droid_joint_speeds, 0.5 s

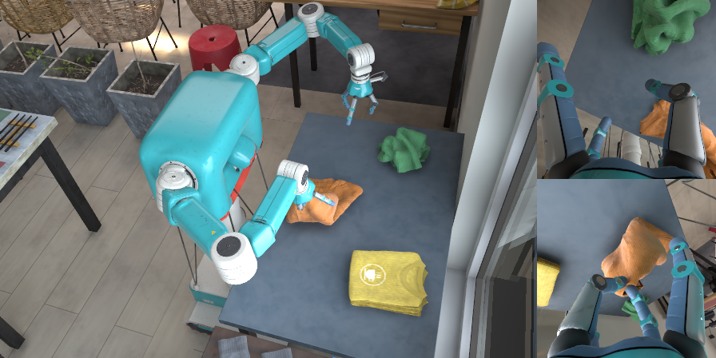R joints 86 58 -70 125 100 -66 -6, 357 -89 188, 0 38 -93, 0 93 38, 0, tips 0 -7 121, 76 0 122, 0 6 121, -84 0 118. L joints 81 80 -68 110 -79 90 38, 431 336 199, 0 -1 -100, 98 -18 0, 70, tips 0 42 123, 96 0 109, 0 -42 123, -96 0 109. Torso joints 415. Base. Camera 697 -1001 1369, -30 60 -74, 94 32 -12

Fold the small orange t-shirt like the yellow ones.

[-0.30, 0.43, 0.09, 0.15, 0.08, 0.15, -0.39, 1.00, 0.000, 0.000, 0.000, 0.000, 0.000, 0.000, 0.000, 0.000, 0.000, 0.000, 0.000, 0.000, 0.00, 0.00, 0.00, 0.00, 0.00, 0.00, 0.00, 0.44, 0.000, 0.000, 0.000, 0.000, 0.000, 0.000, 0.000, 0.000, 0.000, 0.000, 0.000, 0.000, 0.000, 0.000, 0.000, 0.000]
